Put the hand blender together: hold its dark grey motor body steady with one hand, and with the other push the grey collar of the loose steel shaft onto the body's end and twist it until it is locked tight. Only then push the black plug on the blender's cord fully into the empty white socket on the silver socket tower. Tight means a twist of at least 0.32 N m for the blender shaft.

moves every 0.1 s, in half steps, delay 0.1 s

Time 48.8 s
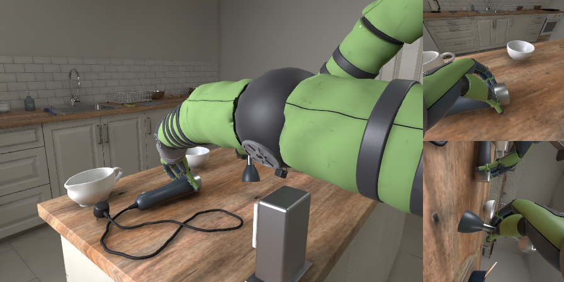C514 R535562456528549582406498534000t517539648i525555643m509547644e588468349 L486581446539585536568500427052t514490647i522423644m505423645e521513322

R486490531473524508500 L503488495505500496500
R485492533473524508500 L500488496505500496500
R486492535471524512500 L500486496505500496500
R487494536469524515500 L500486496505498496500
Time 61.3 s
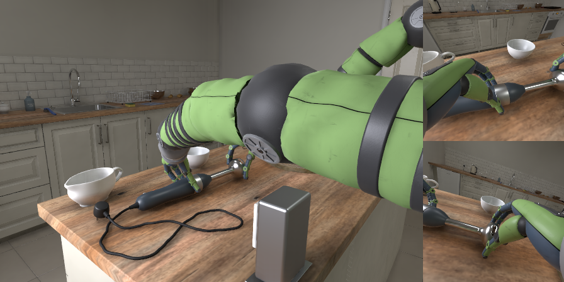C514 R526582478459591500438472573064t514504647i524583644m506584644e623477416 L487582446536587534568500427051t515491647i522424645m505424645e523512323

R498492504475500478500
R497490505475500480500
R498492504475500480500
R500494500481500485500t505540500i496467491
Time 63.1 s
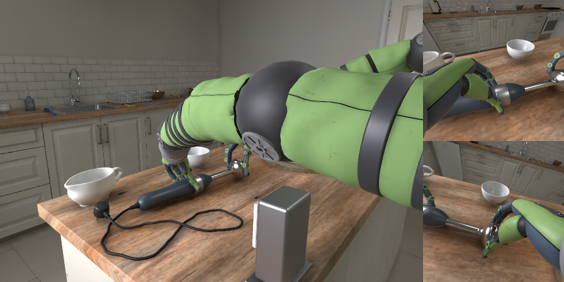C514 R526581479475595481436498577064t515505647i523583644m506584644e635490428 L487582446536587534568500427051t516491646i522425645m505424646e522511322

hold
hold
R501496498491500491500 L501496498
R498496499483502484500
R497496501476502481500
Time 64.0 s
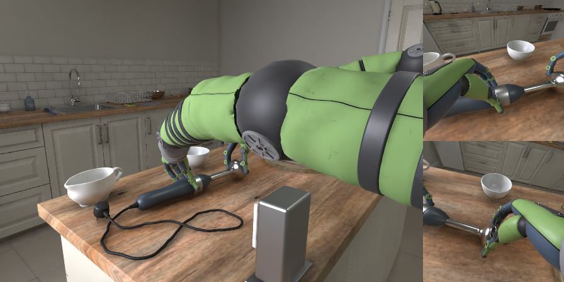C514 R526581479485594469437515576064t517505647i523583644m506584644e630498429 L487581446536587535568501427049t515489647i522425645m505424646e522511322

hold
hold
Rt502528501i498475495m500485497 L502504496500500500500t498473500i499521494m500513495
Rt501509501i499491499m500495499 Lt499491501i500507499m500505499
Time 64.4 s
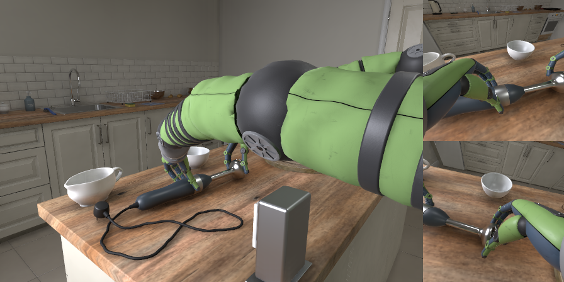C514 R526581479485594468437516576064t516504647i523583644m505584644e630498429 L487581446536587534568500427049t515489647i522425645m505424646e522511322

Rt500499502i500501500m500501500 Lt500501500i500499500m500499500
Rt500500501i500501500m500501500 Lt500501500i500499500m500499500
Rt500500499 Lt500501500i500498500m500498500
Lt500501500i500497500m500497500
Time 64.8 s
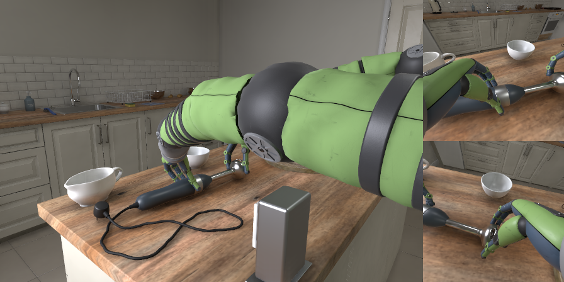C514 R526581479486593467437517576068t516502648i523584644m505585644e630499429 L487581446536587535568501427054t515493646i522424645m505422646e522511322

Rt500500498 Lt500504499i500494499m500495499
Rt500500497 Lt500510498i500492499m500493498
Rt500498497 Lt500511498i501495499m501496498
Rt500502497
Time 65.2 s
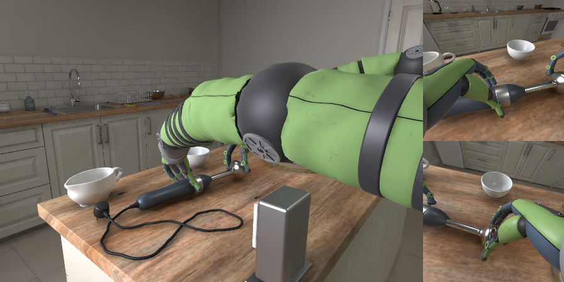C514 R526581479486593467437518576070t516501645i523585644m505586644e629499429 L487582446536587534568501427070t515501645i522416644m505416644e522512322

Rt500502498 Lt500501499
Rt500497497 L502496496t500498500m500501500
Rt500499498
Rt499495497i499496499m500496499
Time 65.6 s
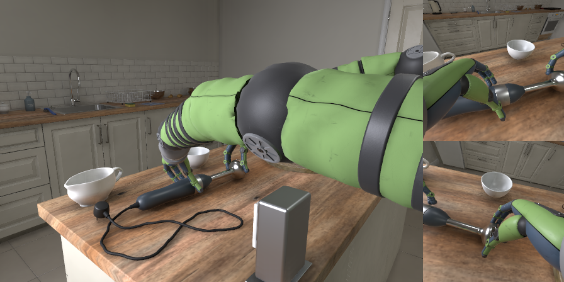C514 R526581479486593467437518576068t517505646i523587644m505588645e629499429 L487582446536587535568501427071t515502645i523416644m506416644e522511322

Rt500498498i499495499m500495499
Rt499495497
Rt500498498i499495500m500495500
Rt500495498i499495500 Li500501500
Rt500498498i499495500m500495500
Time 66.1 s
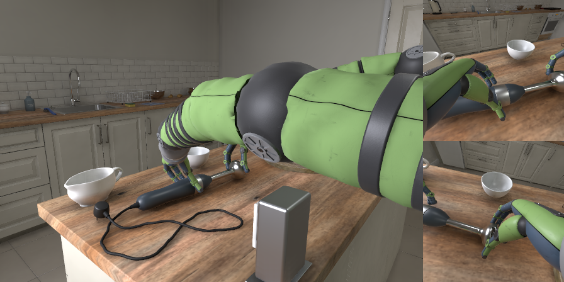C514 R526581479486593467437517576068t516503645i523586644m505587644e629499429 L487582446536587535568501427070t515502645i523416644m506416644e522511322

Rt500496498i499495500m500495499
Rt500499498i500495500m500495499
Rt499497498
Rt500499498
Rt499497498
Rt500499498
Rt499497498
Rt499499498
Rt499497498
Rt499499498i499497499
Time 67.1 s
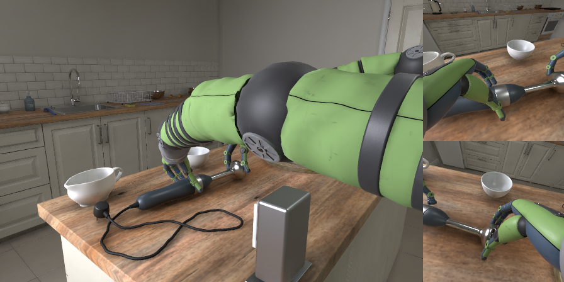C514 R526581479486593467437518576069t516501645i523584644m505585644e629499429 L487582446536587535568501427070t515502645i523417644m506416644e522511322

Rm500497499
hold
Rt499498498
Rt499499498m500497500
Rt499497498i500497500
Rt500499498
Rt499497498
Rt499498498
hold
Rt500500499m500498500
Rt500500498
Rt499498498i500498500
Rt500500498
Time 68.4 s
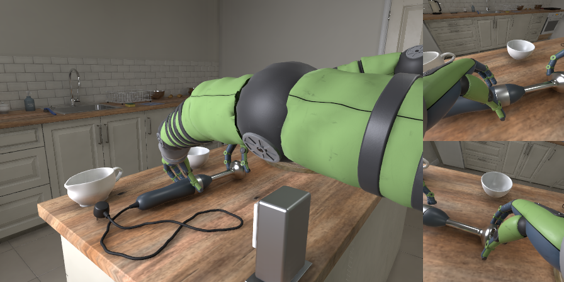C514 R526581479486593467437518576068t516501645i523584644m505586645e629499429 L487582446536587535568501427070t515502645i523417644m506416644e522511322

Rt499497498
Rt499499498
Rt499497498
Rt499499498
Rt499497498i499497500m500497499
Rt499499498
Rt499497498
Rt499499498
Rt499497498
Rt499499499
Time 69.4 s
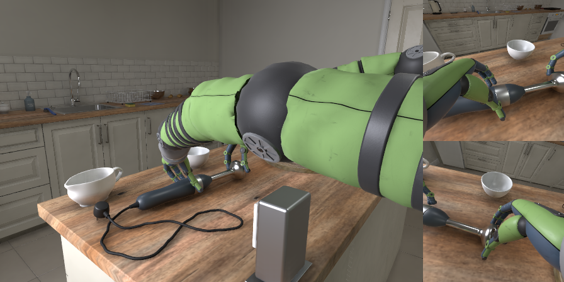C514 R526581479486593467437518576069t516501645i523584644m505585644e629499429 L487582446536587535568501427070t515502645i523417644m506416644e522511322

Rt499497498
Rt500499499
R502496496t500498498 L500496496
R504482502t500500499m500498500 L496482491
R507464508 L490466485
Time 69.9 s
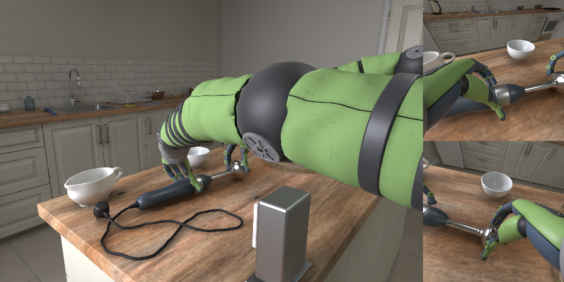C514 R526581479486593467437518576069t516500645i523584644m505585644e630499429 L487582446536587535568501427070t515502645i523417644m506416644e522511322

R509446516t499498498i500498500 L483448477
R511432517t499497499i501500500m500501500 L479440471
R513420500495500497500t499492503i501508500m500507500 L475428462503498499500
R517412480489500492500t499490499 L473426449507492499500
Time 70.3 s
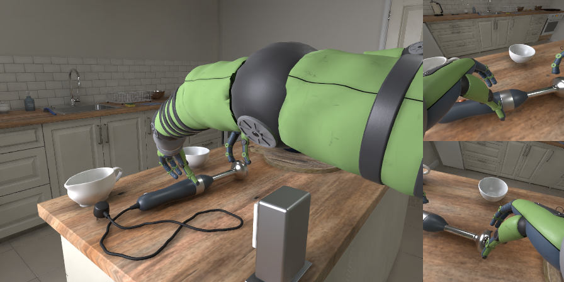C514 R527573482486593467437518576065t516503645i523582644m505584644e630496429 L484574443536587535568501427070t515502645i523417644m506416644e520506319

R522430446480500487500t500492498m501505500 L470452429515484501500
R527458419474500481500t500496496 L468486411521478500500
R530480401467502478500t500499498 L467512396525474500500
R532486393463502476500 L466518389528470499500
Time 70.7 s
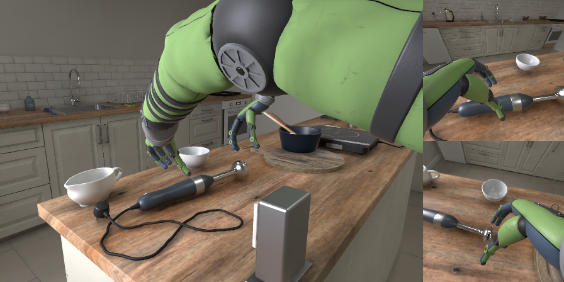C514 R532560471494589455440533573083t515492644i523590644m506590644e632487426 L477566430531583547576508435070t515502645i523417644m506417644e513488302

R534486389463502476500 L465518386530470500500
R535486387461502475500t500499500e504490497 L465520386528468499500e486462433
R536486385461502475500 L463520390528470499500e485476442
R538490386461500475500 L463520394527470501500e483490448
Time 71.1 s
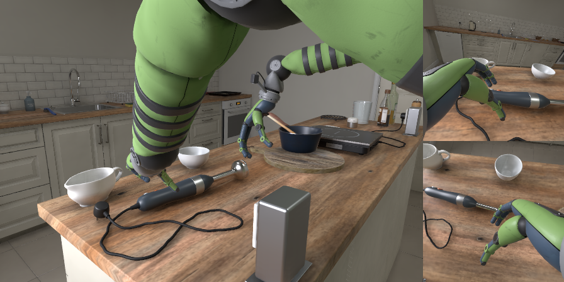C514 R539557450506576435448558563083t515492643i523590644m506590644e634483425 L469569411520572566587518454070t515502645i523417644m506417644e511479288

R538490386461500475500 L460522409529470502500e476512451
R538492386461502475500 L456522425530468500500e474526464
R538496386461502475500 L450522449530468500500
R538502386461502475500 L444522468530468500500
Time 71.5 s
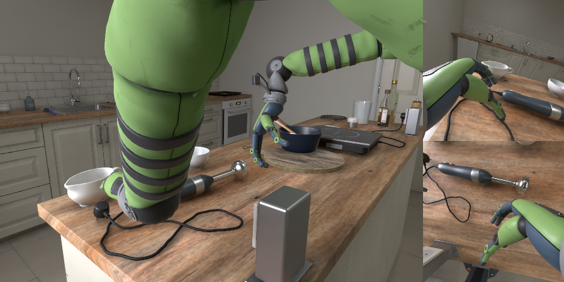C514 R546555428515557419459578547084t515491643i523590644m506590644e636481425 L461572396505559581594525476070t515502645i523417644m506417644e506482281

R538510386459502474500 L440524489529470502500
R537518384459502474500 L438522501529470502500
R539524385461502475500 L437520507529468502500
R540530383460500477500e501532514 L436520509530468500500
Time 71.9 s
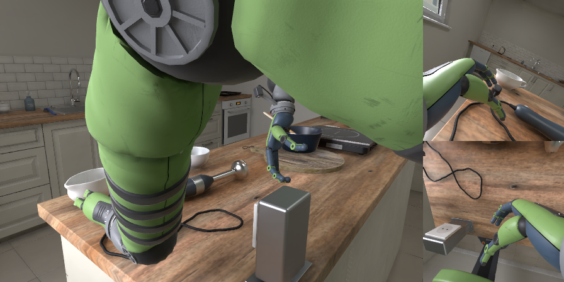C514 R553555407521532408473593526084t515491643i523590644m506590644e636483426 L448576394489543589596527499070t515502645i523417644m506417644e502494283

R540532383460502477500e500540518 L453516507522476501500
R540534383461502475500e497546519 L476508503
R541534381461502475500
R541536384463502476500
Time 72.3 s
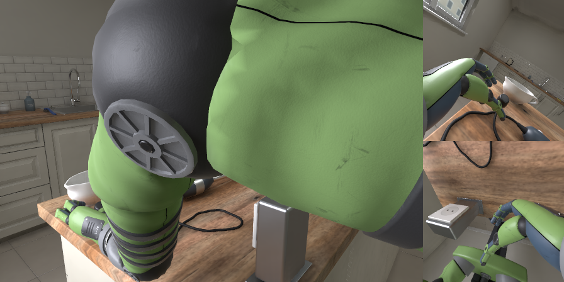C514 R559560385523505403488599502084t515491643i523590644m506590644e637489429 L440578396477532592595526515070t515502645i523417644m506417644e501502286

R531528412471502482500
R516514452
hold
hold
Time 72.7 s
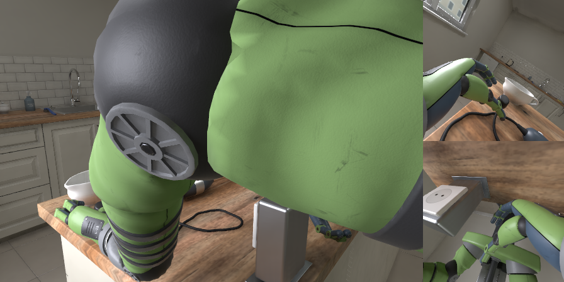C514 R564563371522487403498599486084t515491643i523590644m506590644e636494430 L440578396477532592595526515070t515502645i523417644m506417644e501502286

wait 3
R502500501
R503500504
hold
hold
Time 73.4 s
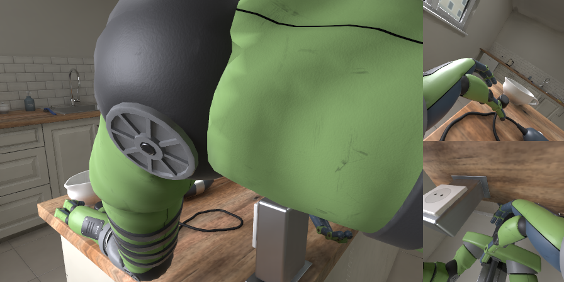C514 R564563372522487403498599486084t515491643i523590644m506590644e636494430 L440578396477532592595526515070t515502645i523417644m506417644e501502286

hold
L498502508501498498500t500497501i500504500m500504500
L495504518502498496500t500491501i500509499m500509499
L494506524503498495500t500496501i500503499m500502499
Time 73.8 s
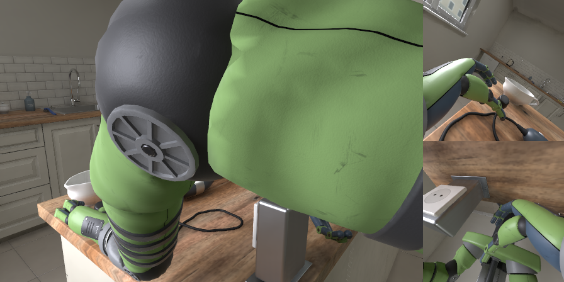C514 R564564372522487403498599486084t515491643i523590644m506590644e636494431 L440578397477532592596525515063t515499645i523421644m506420644e501503287

L494506524503498495500t500482503i499511498m500506499
L495506522503496495500t500498500i500504500m500504500
L494508524503496495500t500497500
L492508528t500496500i500503500m500502500
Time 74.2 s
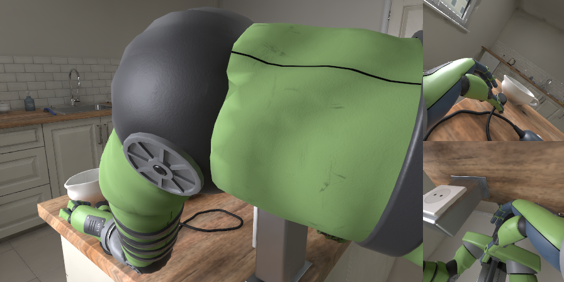C514 R564564372522487403498599486084t515491643i523590644m506590644e636494430 L438580401476532592596522517047t515490647i523428643m506426643e502505290

L491510534t501477501i499513497m500506498
L492510536t500495501i500503500m500502500
L492508532t500508499i501495501m500500501
L497506519t499515498i501491502
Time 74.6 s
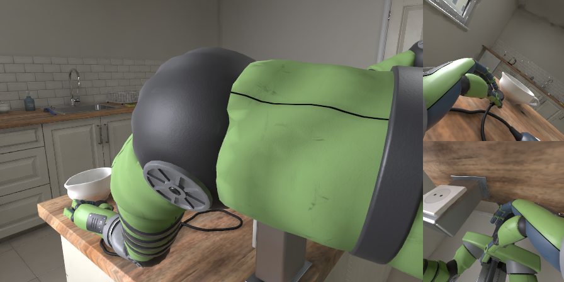C514 R564564372522487403498599486084t515491643i523590644m506590644e636494431 L436582408476531592596521518032t515479648i522434642m506430643e503510294

L499502506
Lt500502499i500499500
L501496498
hold
Lt500501500
hold
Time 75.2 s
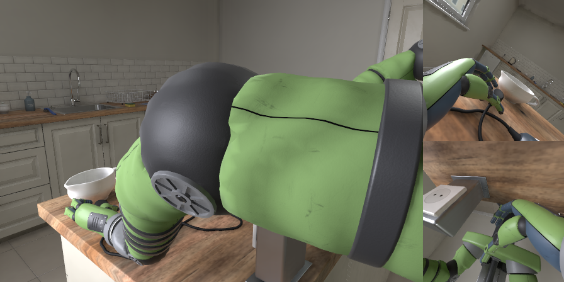C514 R564564372522487403498599486084t515491643i523590644m506590644e636494431 L436583409476531592596521518047t515490646i523428644m506428644e504512296

L502498501503498499500t500506499i500495500m500495500
L505498503505490498500
L506498506506484497500
L508496506506482497500t500503500m500498500
L508496506506480497500
